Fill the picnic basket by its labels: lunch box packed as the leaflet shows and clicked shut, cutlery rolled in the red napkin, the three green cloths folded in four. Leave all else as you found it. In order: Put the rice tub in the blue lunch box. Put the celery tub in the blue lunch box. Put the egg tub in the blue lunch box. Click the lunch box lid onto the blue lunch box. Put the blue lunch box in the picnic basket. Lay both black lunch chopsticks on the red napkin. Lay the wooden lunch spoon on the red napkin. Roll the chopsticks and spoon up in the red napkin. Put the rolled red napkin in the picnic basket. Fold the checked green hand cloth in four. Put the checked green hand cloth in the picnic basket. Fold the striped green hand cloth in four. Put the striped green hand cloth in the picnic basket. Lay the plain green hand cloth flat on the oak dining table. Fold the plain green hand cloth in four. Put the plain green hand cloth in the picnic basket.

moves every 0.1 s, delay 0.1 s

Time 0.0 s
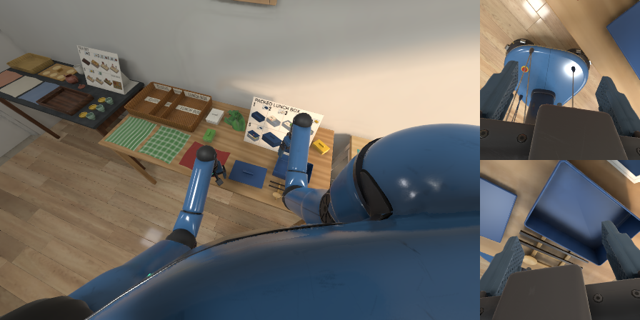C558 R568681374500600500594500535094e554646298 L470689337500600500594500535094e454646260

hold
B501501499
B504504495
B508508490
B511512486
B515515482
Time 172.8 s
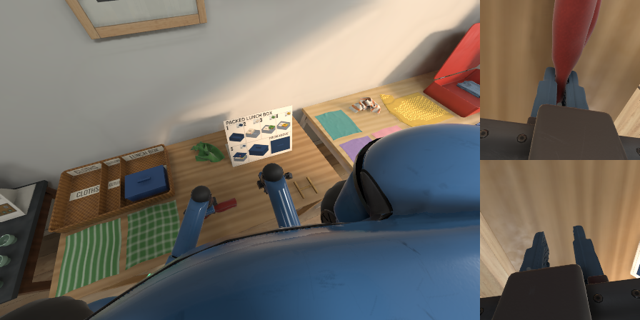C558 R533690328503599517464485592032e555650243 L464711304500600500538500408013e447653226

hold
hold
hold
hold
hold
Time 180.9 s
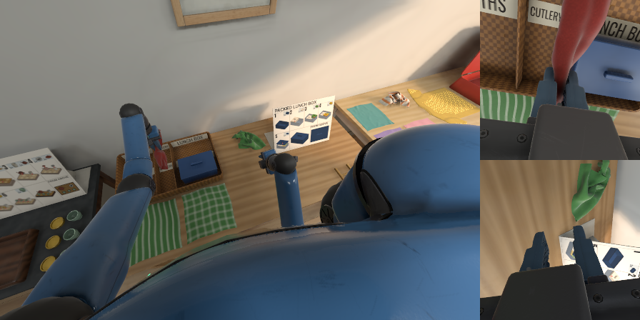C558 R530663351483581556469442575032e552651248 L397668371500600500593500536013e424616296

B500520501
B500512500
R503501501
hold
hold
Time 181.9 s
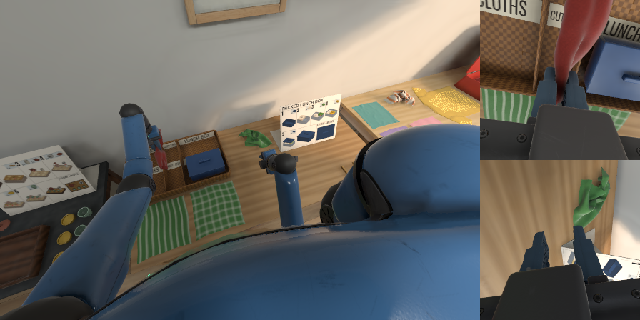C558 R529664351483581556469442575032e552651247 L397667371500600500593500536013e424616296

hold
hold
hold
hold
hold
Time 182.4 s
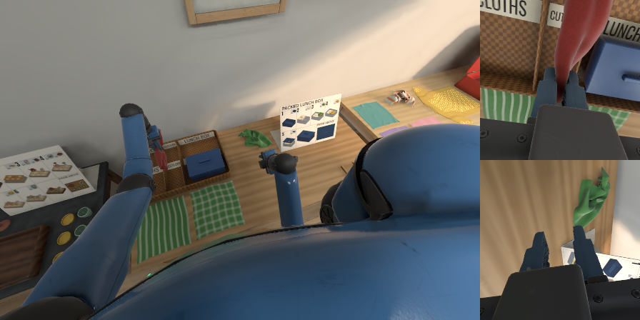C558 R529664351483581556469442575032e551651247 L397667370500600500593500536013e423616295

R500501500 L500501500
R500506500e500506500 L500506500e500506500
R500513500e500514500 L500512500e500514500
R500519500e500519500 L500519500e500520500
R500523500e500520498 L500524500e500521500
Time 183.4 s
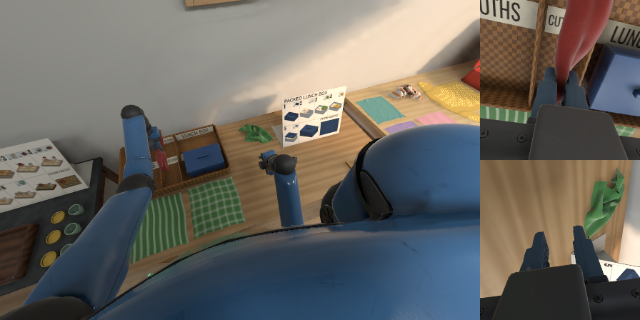C558 R529665351483581556469442575032e552651246 L397669371500600500593500536013e423616295

R500520500e500520500 L500520500e500520500
R500519500e500520500 L500519500e500520500
R500519500e500520500 L500519500e500520500
R500518500e500520501 L500518500e500520500
R500514499e500521503 L500514500e500519500
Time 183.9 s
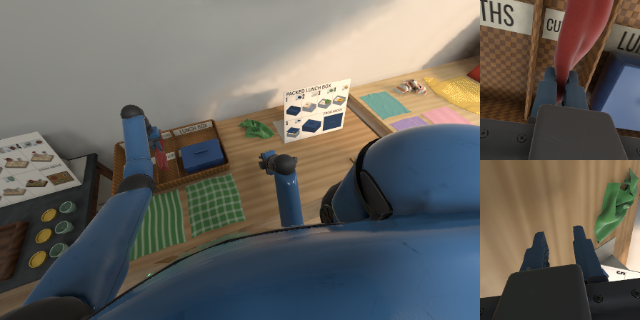C558 R529665351483581556469442575032e552651246 L397669370500600500593500536013e423616295

R500507499e500514503 L500507500e500513500
hold
hold
hold
hold
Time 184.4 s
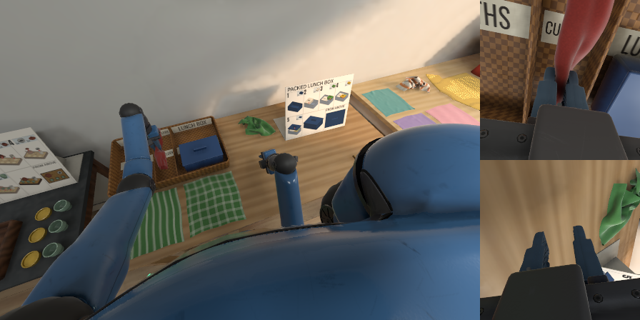C558 R529663351483581556469442575032e551651247 L397667371500600500593500536013e423616295

hold
hold
hold
hold
hold
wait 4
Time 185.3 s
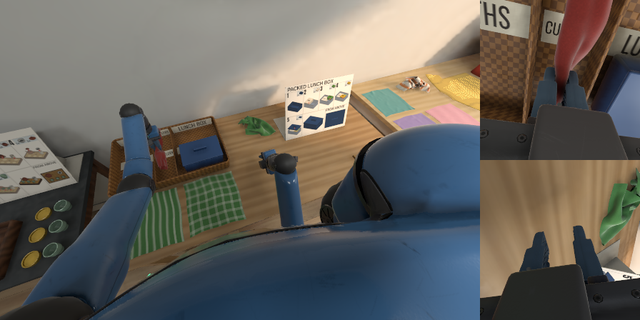C558 R529664351483581556469442575032e551651247 L397667371500600500593500536013e423616295

hold
hold
hold
hold
hold
hold
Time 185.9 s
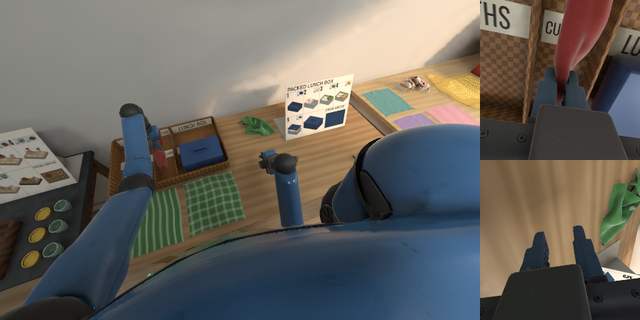C558 R529664351483581556469442575032e551651247 L397667371500600500593500536013e423616295

hold
hold
hold
hold
hold
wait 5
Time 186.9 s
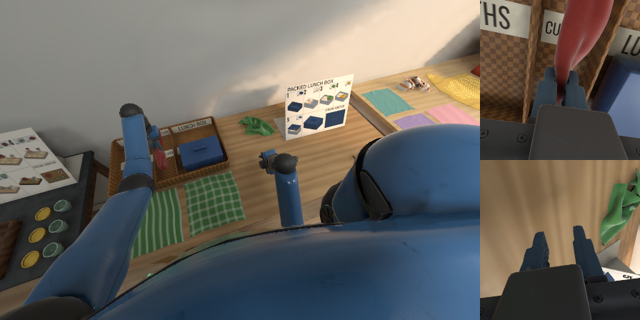C558 R529664351483581556469442575032e551651247 L397667371500600500593500536013e423616295

hold
hold
hold
hold
hold
hold
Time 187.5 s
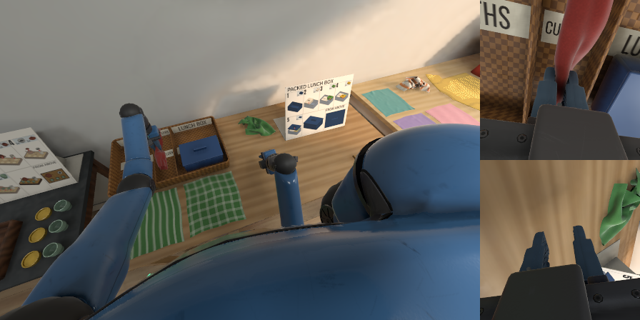C558 R529664351483581556469442575032e551651247 L397667371500600500593500536013e423616295

hold
hold
hold
hold
hold
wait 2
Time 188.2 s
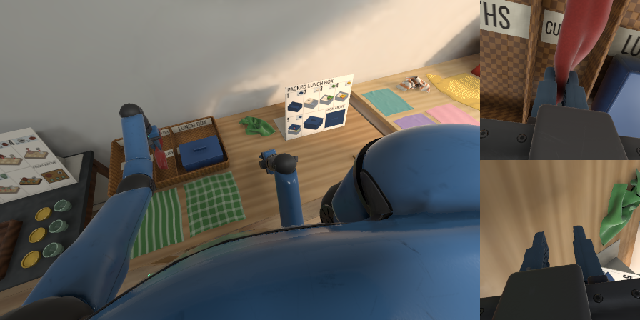C558 R529664351483581556469442575032e551651247 L397667371500600500593500536013e423616295

hold
hold
hold
hold
hold
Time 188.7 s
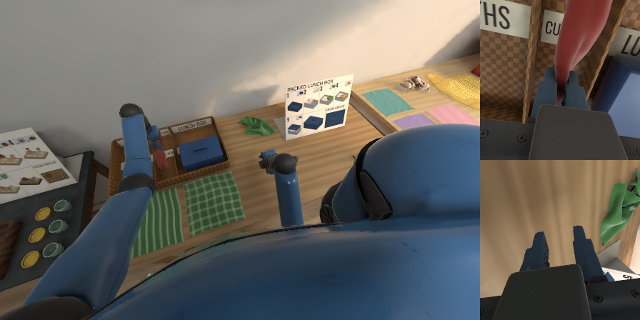C558 R529664351483581556469442575032e551651247 L397667371500600500593500536013e423616295

hold
hold
hold
hold
hold
hold
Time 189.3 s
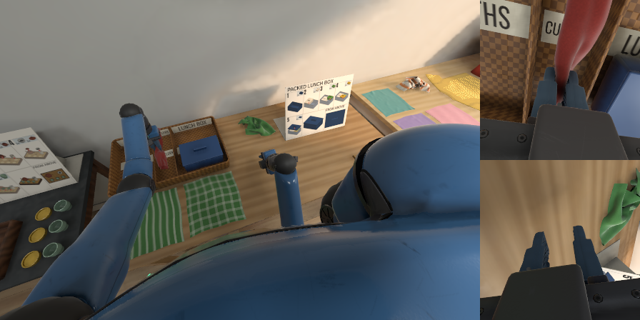C558 R529664351483581556469442575032e551651247 L397667371500600500593500536013e423616295

hold
hold
hold
hold
hold
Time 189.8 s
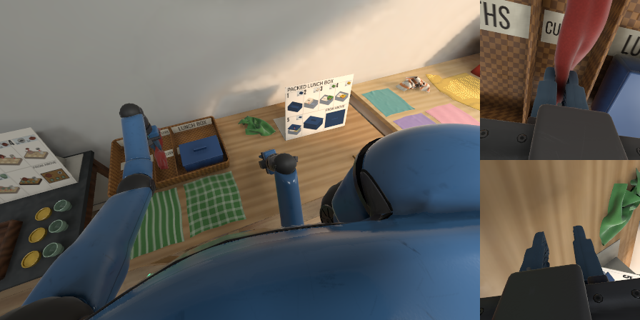C558 R529664351483581556469442575032e551651247 L397667371500600500593500536013e423616295

hold
hold
hold
hold
hold
hold
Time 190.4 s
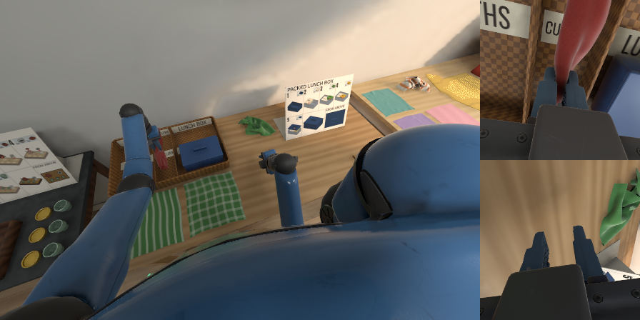C558 R529664351483581556469442575032e551651247 L397667371500600500593500536013e423616295

hold
hold
hold
hold
hold
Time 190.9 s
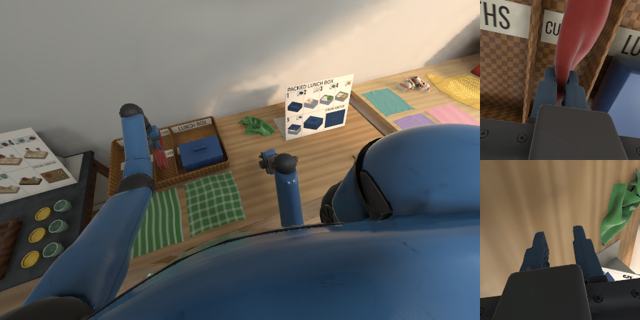C558 R529664351483581556469442575032e551651247 L397667371500600500593500536013e423616295

hold
hold
hold
hold
hold
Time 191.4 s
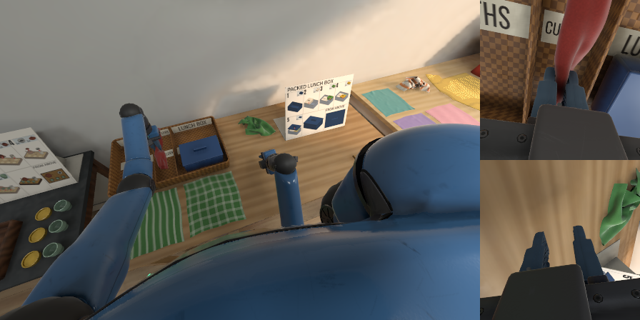C558 R529664351483581556469442575032e551651247 L397667371500600500593500536013e423616295

hold
hold
hold
hold
hold
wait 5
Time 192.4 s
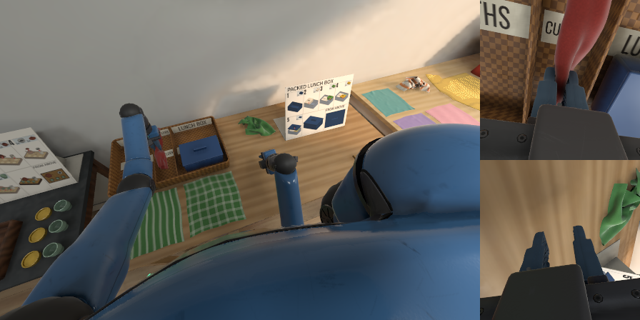C558 R529664351483581556469442575032e551651247 L397667371500600500593500536013e423616295

hold
hold
hold
hold
hold
hold
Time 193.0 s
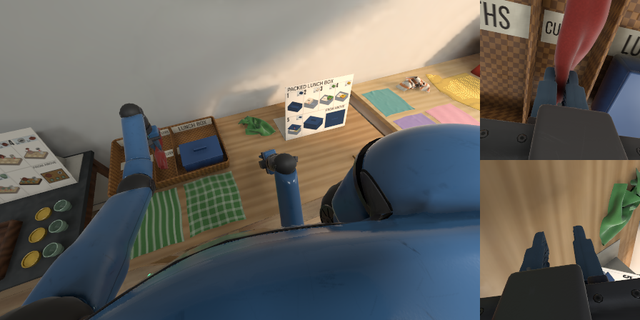C558 R529664351483581556469442575032e551651247 L397667371500600500593500536013e423616295

hold
L499508500
L497516501500501500500
L496519501
L496519501500501500500
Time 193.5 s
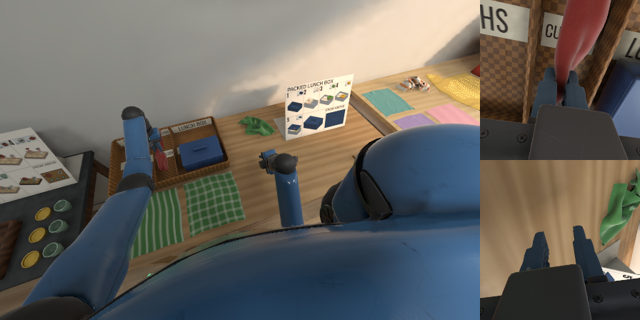C558 R529664351483581556469442575032e551651247 L396673371500600500594500535013e423615296

L497516500
L499513500
L500512500
L500512500
L500512500
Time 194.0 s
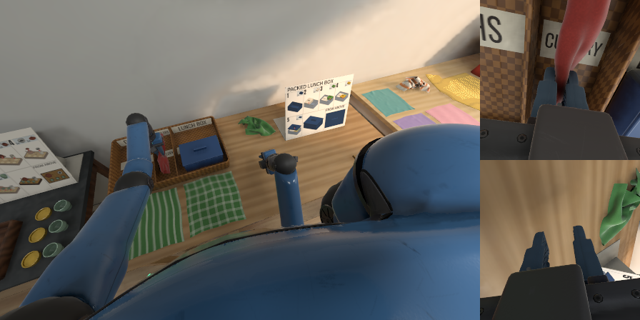C558 R529664351483581556469442575032e551651247 L395681371500600499594500534013e422614296

L500512499
L502510500
L504508502
L506507502
L506507502
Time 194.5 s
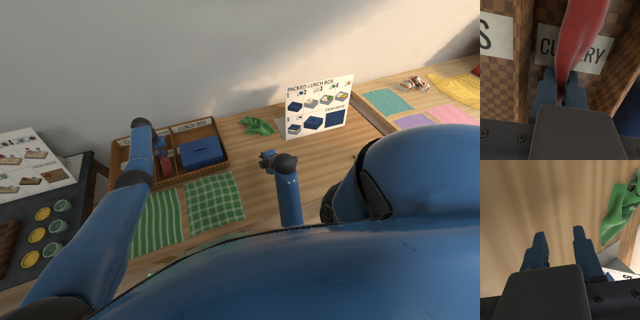C558 R529664351483581556469442575032e552651247 L396687372500600500594500534013e422613298

L506506502
L505503502
L506504502
L507504502
L506503502
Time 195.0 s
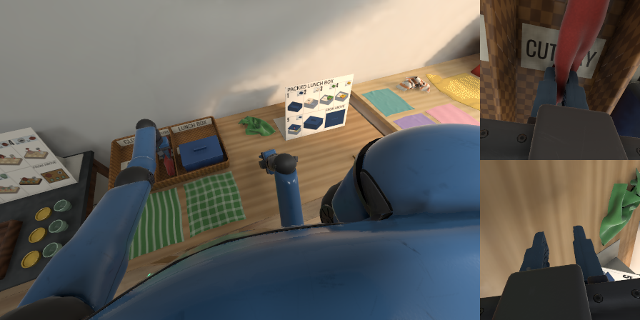C558 R529664351483581556469442575032e551651247 L400690373500600500594500534013e424611299

L505503502
L503502501
hold
hold
hold
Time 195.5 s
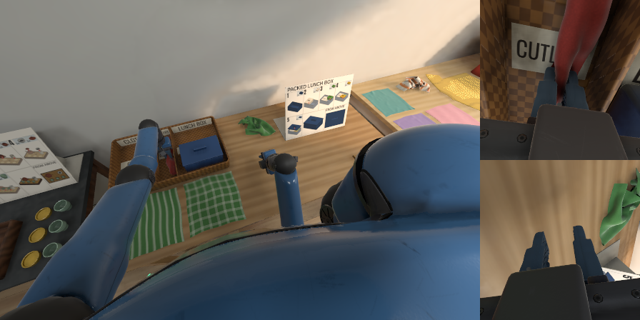C558 R529664351483581556469442575032e551651247 L401691373500600500594500534013e424610300

hold
hold
hold
hold
hold
